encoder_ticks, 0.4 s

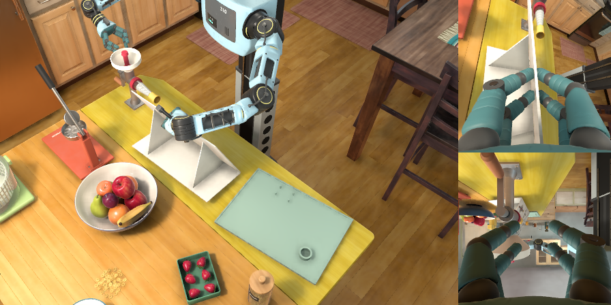R joints 33 73 -42 76 -40 94 -15, 411 -340 194, -12 88 -45, -99 -14 0, 38, tips 19 -27 131, 19 27 131, -19 27 131, -19 -28 131. L joints 61 43 -39 61 110 -110 39, 514 244 268, -26 -74 -62, -88 -9 47, 0, tips 19 7 130, 19 -6 130, -19 -5 131, -19 8 131. Torso joints 857. Base. Camera 1016 1174 1360, -40 -49 -77, -78 62 1
2421,2880,1565,2908,1591,3120,1876,38,19,-27,131,19,27,131,-19,27,131,-19,-28,131,2743,2535,1602,2744,3302,800,2493,0,19,7,130,19,-6,130,-19,-5,131,-19,8,131,857,0,0,2048

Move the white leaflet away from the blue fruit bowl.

2421,2880,1565,2908,1591,3120,1876,38,19,-27,131,19,27,131,-19,27,131,-19,-28,131,2618,2641,1641,2948,3392,843,2557,0,19,-10,121,19,20,114,-19,23,113,-19,-20,113,858,0,0,2048
